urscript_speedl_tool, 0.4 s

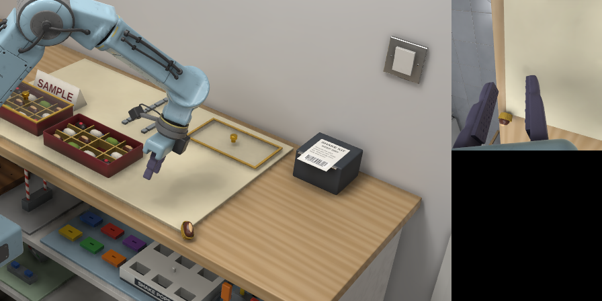R -82 888 1313, -30 94 -13, 31 23 92, 34. Camera 1850, 4 54 84, 100 -8 0

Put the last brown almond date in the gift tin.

speedl(in_tool([-0.225, -0.124, -0.031, -0.16, 0.70, 1.11]), a=5)
rq_move(136)
